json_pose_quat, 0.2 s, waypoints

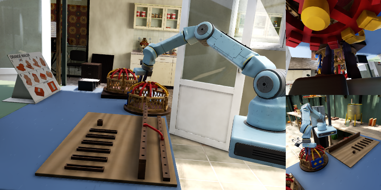R 720 -299 153, 28 -20 -94, 58 82 0, 17. Base. Camera 188 1093 393, 35 -91 -21, -93 -37 7
{"arm": {"position": [0.720, -0.299, 0.153], "rotation": [0.168, 0.299, 0.938, -0.051], "gripper": 0.017}, "base": [0.000, 0.000, 0.000]}

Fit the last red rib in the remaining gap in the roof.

{"arm": {"position": [0.720, -0.298, 0.178], "rotation": [0.168, 0.303, 0.937, -0.052]}}
